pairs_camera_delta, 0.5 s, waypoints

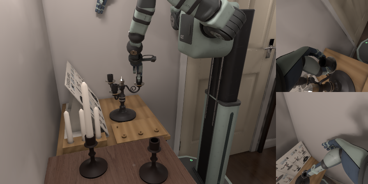R -196 -426 983, -25 97 -2, -36 -7 93, 81, tips 13 -10 103, 18 89 104, 3 90 105, -11 90 102. L 5 -68 997, 1 92 38, -5 38 -92, 29, tips 14 -18 105, 20 -61 106, 5 -60 105, -9 -36 47. Base. Camera 515, -1 -93 -38

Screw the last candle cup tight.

R: position x=+0 y=+0 z=+1 rotation rx=+0.1 ry=+0.0 rz=+0.0 | L: position x=+0 y=+0 z=+0 rotation rx=-0.9 ry=-50.4 rz=-20.5 grip=+6 thumb thumb_x=+0 thumb_y=+2 thumb_z=+0 index index_x=-1 index_y=-2 index_z=+0 middle middle_x=+0 middle_y=-3 middle_z=+0 ring ring_x=+0 ring_y=+2 ring_z=+5 | base forward=+0 left=+0 turn_left=+0.0
